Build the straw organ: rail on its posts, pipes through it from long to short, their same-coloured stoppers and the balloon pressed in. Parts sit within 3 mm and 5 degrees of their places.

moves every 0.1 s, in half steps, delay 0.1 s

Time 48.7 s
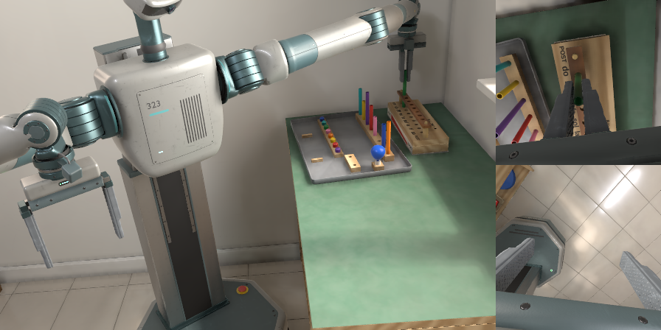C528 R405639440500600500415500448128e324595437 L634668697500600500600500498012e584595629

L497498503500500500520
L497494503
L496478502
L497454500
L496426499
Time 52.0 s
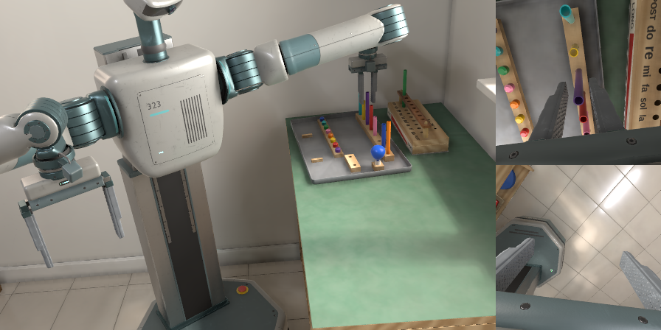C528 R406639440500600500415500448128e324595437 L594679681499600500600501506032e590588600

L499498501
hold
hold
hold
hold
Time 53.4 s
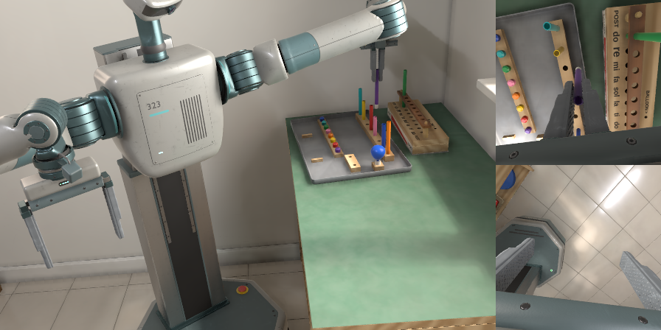C528 R406639440500600500415500448128e324595437 L608655684499600500600501502012e589583603

L607434523
L596450521500504497500
L580468517500504497500
L560488512
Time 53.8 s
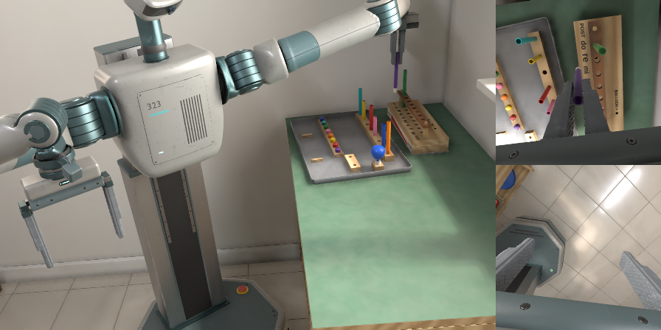C528 R406639440500600500415500448128e324595437 L626645687498600500600502500012e587583614

L541506508500502497500
L523524505
L511534502
L501526501
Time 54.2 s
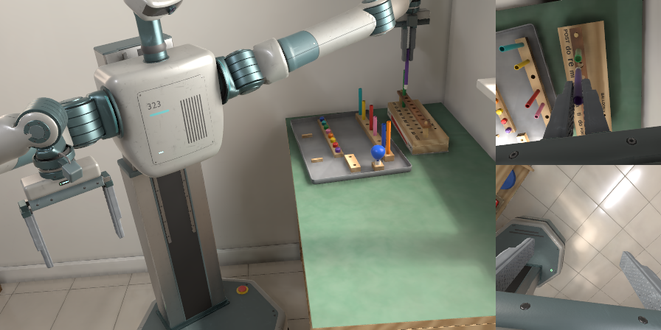C528 R406639440500600500415500448128e324595437 L633646688499600500600501498012e586586619

hold
hold
hold
L497510500
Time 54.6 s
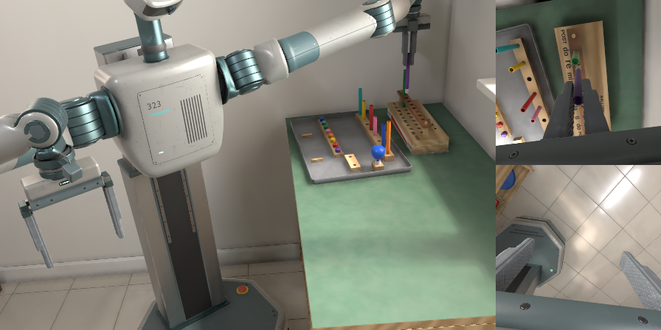C528 R406639440500600500415500448128e324595437 L633649688500600500600500498012e586586619

L497522500
L497528500
L497528500
L496532502
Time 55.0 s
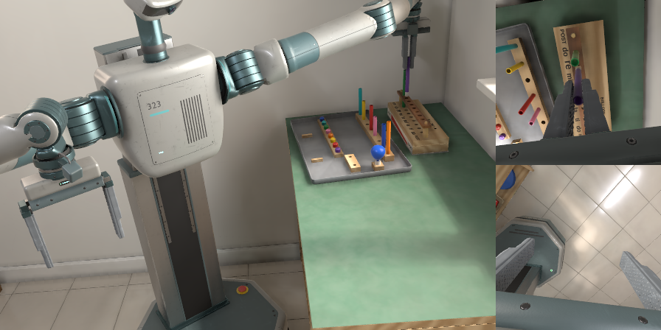C528 R406639440500600500415500448128e324595437 L633653688500600500600500498012e587588618

L496538502
L497544500
L499550501
L497552500
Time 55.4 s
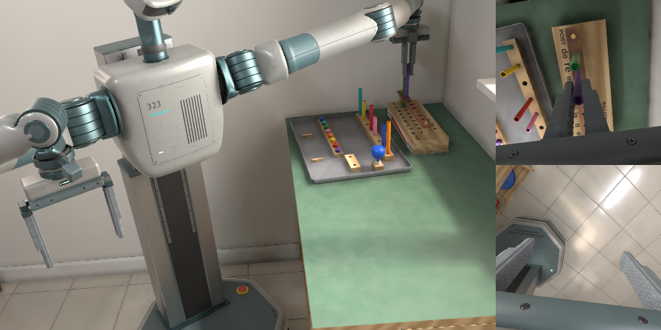C528 R406639440500600500415500448128e324595437 L633661688500600500600500498012e587590618

L496552502
L497548500
L497544500
L497530500
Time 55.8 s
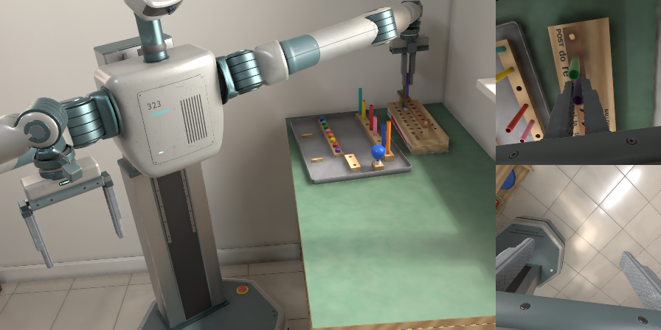C528 R406639440500600500415500448128e324595437 L633670688500600500600500498012e588593618

hold
hold
hold
hold
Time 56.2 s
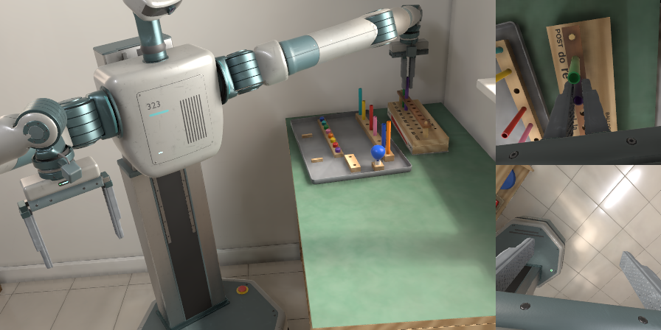C528 R405639440500600500415500448128e324595437 L633672688500600501600500498012e588594618

L497500500499500501520
L497496500
L497480500
L499458501
L497434500
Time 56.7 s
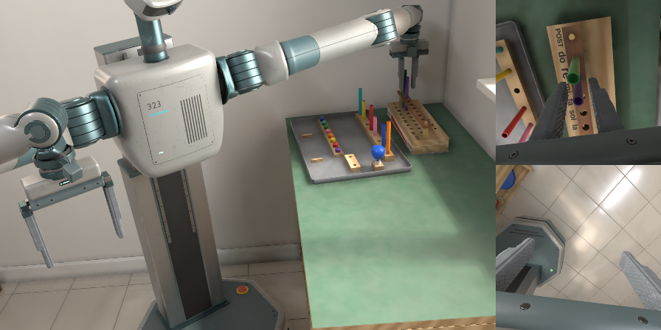C528 R406639440500600500415500448128e324595437 L633671688499600500600501498032e587593618

L494418495
L483414474e506466459
L471420449499498499500e510464422
L456440418e514460388
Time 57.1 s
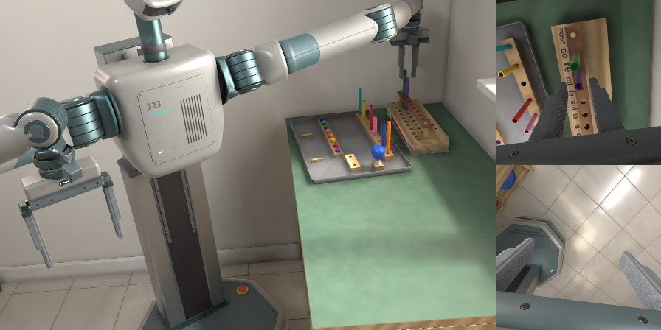C528 R405639440500600500415500448128e324595437 L632658686500600500600500498032e588587612

L445460397500496500500
L439480386
L436492383500496503500
L436502383
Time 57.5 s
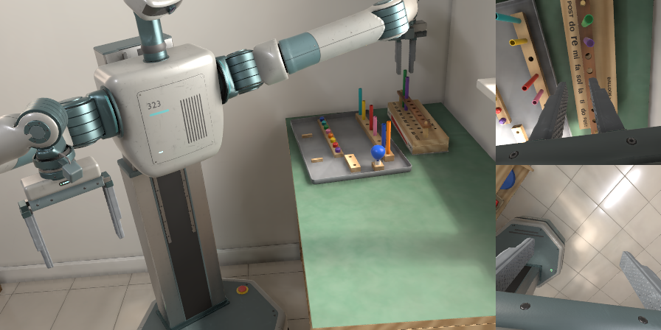C528 R406639440500600500415500448128e324595437 L624651669501600500600499500032e589581589

L436506383500496503500
L436508381
L436508381499496501500
L436510383
